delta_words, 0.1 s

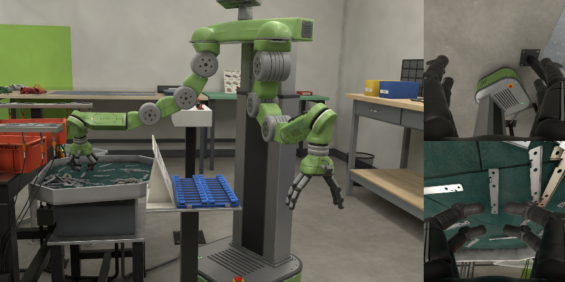R -579 489 1833, -3 94 34, -99 0 -10, 24, tips 18 -20 131, 18 20 130, -18 20 130, -18 -20 130. L 314 399 1163, 0 100 0, -99 0 -10, 126, tips 18 74 147, 18 -74 147, -18 -74 147, -18 74 147. Base. Camera 514, 0 18 98, 100 -2 0

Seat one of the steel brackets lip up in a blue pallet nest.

R down 16 close 10t500505500i500495500m500495500r500505500 L right 0 tipaway 0 B500500500
